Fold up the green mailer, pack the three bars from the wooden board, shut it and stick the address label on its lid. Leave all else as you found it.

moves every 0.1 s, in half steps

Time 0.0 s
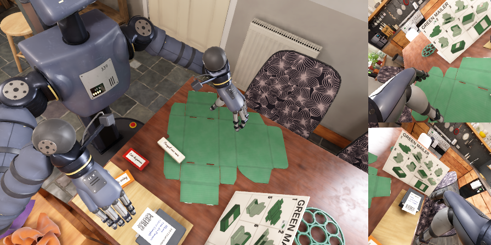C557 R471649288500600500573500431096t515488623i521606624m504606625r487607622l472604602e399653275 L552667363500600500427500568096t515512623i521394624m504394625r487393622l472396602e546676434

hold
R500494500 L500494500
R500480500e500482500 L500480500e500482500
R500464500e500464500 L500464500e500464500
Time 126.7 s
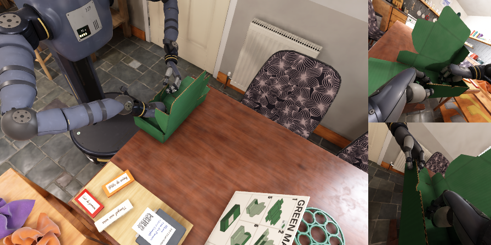C557 R493713391521598501589480541000t513549622i521544623m505552625r488550621l473553610e402642335 L495704428445537425419500559002t515450623i521433624m504434625r488435621l472431609e498664553

Lt503476488m501508497
Lt503480491i500505499m500506498l500501500
L512504493t501492497i500502499m500502499r500501500
L515504492t500499500i500501500m500501500
L520504489t500500499i500499500m500499500r500499500l500499500
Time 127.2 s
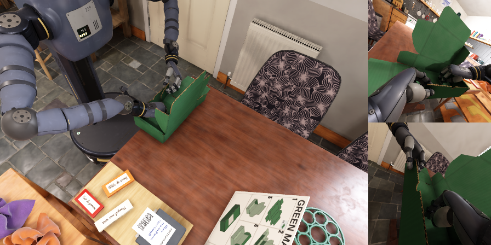C557 R493713391521598501589480541000t513549622i521544623m505552625r488550621l473553610e402642335 L496704427445537425419500559006t515454625i521433624m504434625r487435621l472432609e498664553

L524504488t500496499i500501500m500501500r500501500l500501500
L526504489t500494498i500499500m500499500r500499500l500499500
L528506489t500494497i500497500m500497500r500496500l500496500
L531506492t499509497i500484501m500487501r500487500l500487500
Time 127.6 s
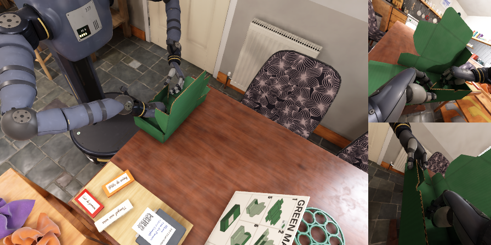C557 R493713391521598501589480541000t513549622i521544623m505552625r488550621l473553610e402642335 L500704426445537425419500559020t516466627i521430624m504432625r487433621l472429609e500663552

L536506498t499506496i500493501m500499500r500498500l500499500
L539504509t498508494i500489501m500494500r500493500l500495500
L540504522t499506494i500495500m500495500r500495500l500496500
L540504534t499513495i500487500m500485500r500487500l500485500
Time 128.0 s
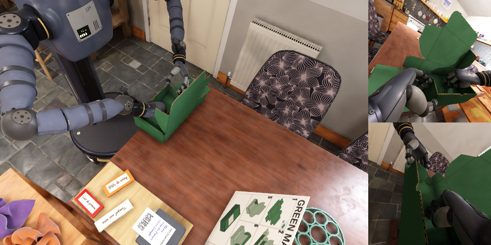C557 R493713391521598501589480541000t513549622i521544623m505552625r488550621l473553610e402642334 L506704430446538425419500559044t515479621i521417625m504423625r487423621l472421609e500661553

L544504544t500512497i500491500m500489500r500489500l500489500
L552498552507500496500t500515503i500485500m500485500r500484500l501490498
L564492554513500489500t501508504m500489500l501494498
L578494524513500485500t501507504i500493500m500490500r500490500l500493498
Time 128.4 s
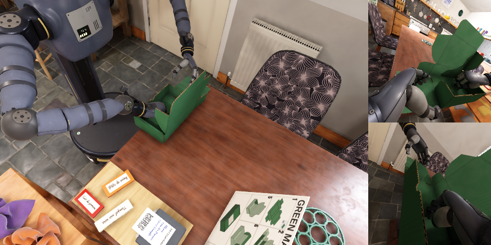C557 R493713391521598501589480541000t513549622i521544623m505552625r488550621l473553610e402642334 L518703441448545427419501558077t515495623i521401625m504406625r487406622l473407608e500651558

L589500488508500486500m500497500r500497500l500498499
L594504462504500487500i500502500m500502500r500502500l499500500e533512457
L590506453502500486500t500501500i500504500m500504500e533522449
L587508450504496487500i500506500e532522447
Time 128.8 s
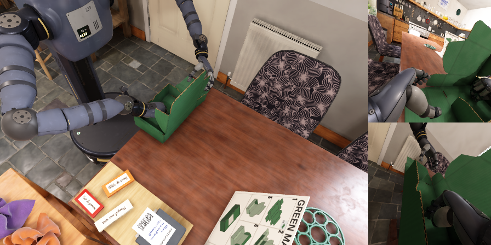C557 R493713391521598501589480541000t513549622i521544623m505552625r488550621l473553610e402642335 L537703434453552429420509559078t515498624i521403626m504407625r487407622l473408608e507652550

L588506448504490487500i500506500e530516446
L587508450504482487500e529506448
L586508452504472487500l500498499e531494451
L577510455506462485500
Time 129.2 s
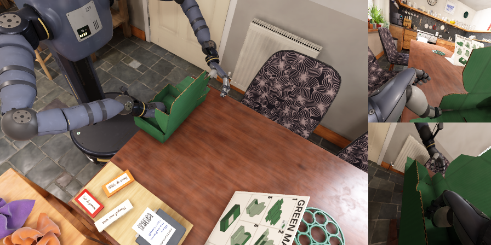C557 R493713391521598501589480541000t513549622i521544623m505551625r488550621l473553610e402642335 L555704424471558424413516546076t515498624i521408626m504407625r487407622l473409608e514654538

L566512458508456486500
L529518448507464490500e519500454
L491524437506480493500e511518453
L464524459505508497500e502516478
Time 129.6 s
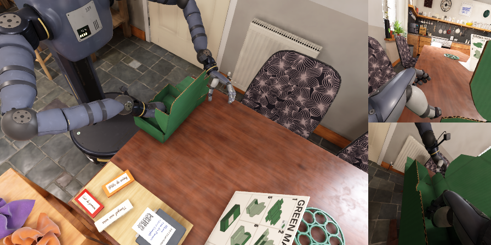C557 R493713391521598501589480541000t513549622i521544623m505552625r488550621l473553610e402642334 L559707413490563423407521529076t515498624i521408626m504407625r487407622l473409609e518654528

L452516495502532501500e493508510
L448512516499538502500e485510529
L445510520497534503500e482512532
L443506511495528505500e482516528
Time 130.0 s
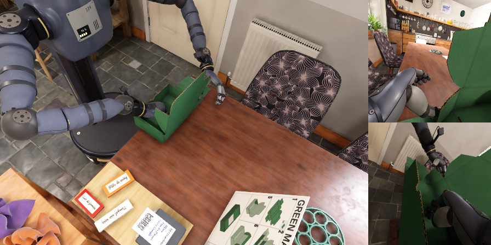C557 R493713391521598501589480541000t513549622i521544623m505552625r488550621l473553610e402642335 L546708416470562427417521552075t515498624i521408626m504407625r487407622l473409609e516656532

L441504504493522509500m500501500e481522522
L443504490492514514500e484524512
L446502476489508518500t500497500i500502500m500503500r500503500l499501500e488526499
L453500460489506524500t500496500i500504500m500505500r500505500e497522482
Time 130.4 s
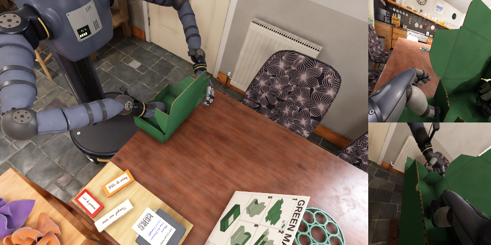C557 R493713391521598501589480541000t513549622i521544623m505552625r488550621l473553610e402642335 L532707414457552426420517558071t514496624i521409626m504409625r487409622l473412609e512661535

L464498450491504533500t501493500i500507500m500508500r500508500l499504500
L483496451495502534500t501489500i500511500m500512500r500512500l499507499
L494496461498500530500t501498500i500501500m500501500r500505500l499501499
L503498474499500518500t501487499i500505499m500503499r500505500l499502498
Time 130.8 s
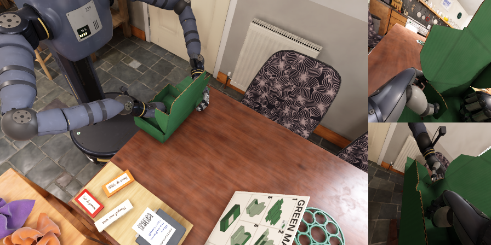C557 R493713391521598501589480541000t513549622i521544623m505552625r488550621l473553610e402642335 L527705405446538425419501559057t514489624i521417626m504417625r487419622l473418610e514662528

L504500485t502482498i500508499m500504499r500504500l500502499
L505502491t502489499i500506499m500504499l500503500
L507502491t501496500i500503500m500504500r500505500l500505500
Lt500498500i500502500m500504500r500506500l500506500
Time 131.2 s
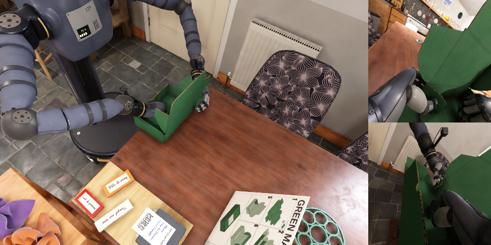C557 R493713391521598501589480541000t513549622i521544623m505551625r488550621l473553610e402642335 L527704404445538425419501559040t515478624i521423625m504422625r487424622l473422609e515662526

hold
Li500503500m500503500r500504500l500503500
Lt501496499i500503500m500503500r500503500l500502500
Ll500502500
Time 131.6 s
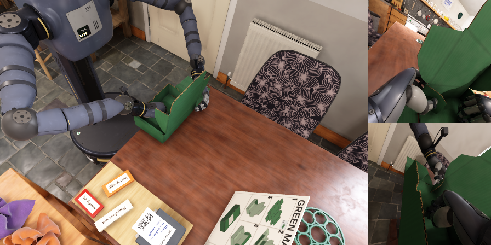C557 R493713391521598501589480541000t513549622i521544623m505552625r488550621l473553610e402642335 L527704404445538425419501559034t515476623i521427625m504427625r487429622l473427609e515662526

Lt501496500i500502500m500502500r500502500l500502500
Lt500496500i500502500m500502500r500502500l500502500
Ll500502500
Lt500496499i500502500m500502500r500502500l500502500
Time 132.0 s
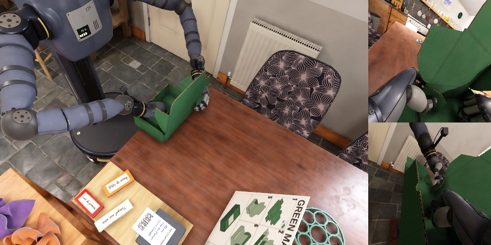C557 R493713391521598501589480541000t513549622i521544623m505552625r488550621l473553610e402642335 L527704404446538425419501559030t515474624i521429625m504429624r487432622l473429609e515662526

Lt501495499i500502500m500502500r500502500l500503500
hold
Li500501500r500501500
Li500501500m500501500r500501500
